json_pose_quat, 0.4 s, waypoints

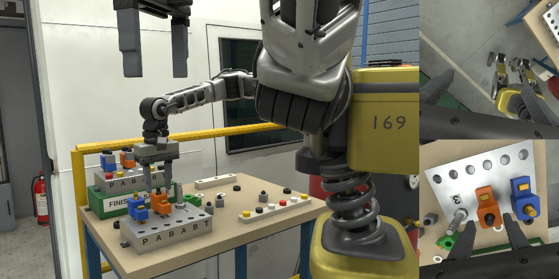R 451 -93 120, 0 0 -100, 59 80 0, 45. L 225 257 412, 0 0 -100, 0 -100 0, 110. Base. Camera 0 643 391, 37 -91 -17, -93 -37 -2
{"right": {"position": [0.451, -0.093, 0.120], "rotation": [0.002, 0.312, 0.950, 0.001], "gripper": 0.045}, "left": {"position": [0.225, 0.257, 0.412], "rotation": [0.001, 1.000, 0.001, 0.000], "gripper": 0.110}, "base": [0.000, 0.000, 0.000]}

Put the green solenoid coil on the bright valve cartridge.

{"right": {"position": [0.465, -0.178, 0.116], "rotation": [0.002, 0.615, 0.789, 0.000], "gripper": 0.053}}
